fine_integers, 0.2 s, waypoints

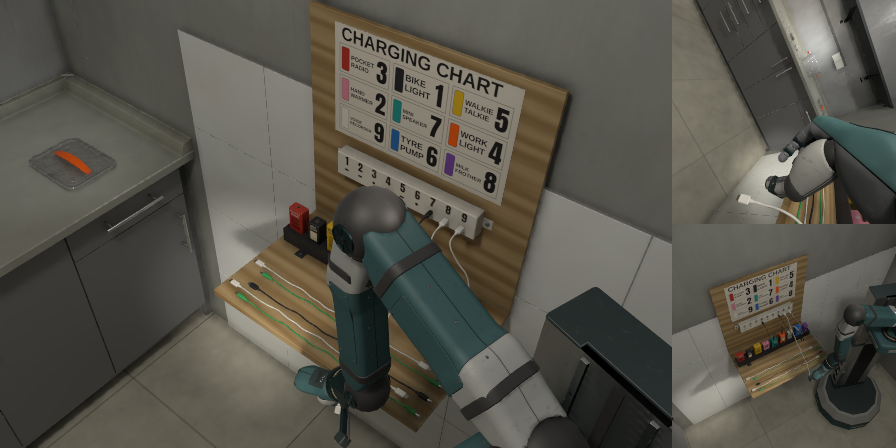R 103 -437 864, -27 -22 -94, 48 -87 7, 14, tips 15 26 124, 15 68 126, 7 43 74. Base. Camera 465 209 1989, -39 -63 -67, -85 53 0
10250,-43745,86446,28613,7147,-4808,1416,1533,2636,12432,1487,6759,12566,659,4344,7408,0,0,0

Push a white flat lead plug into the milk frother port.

10095,-43537,85475,28316,7314,-5034,1451,1530,2645,12432,1471,6727,12562,654,4354,7429,-5,0,-6
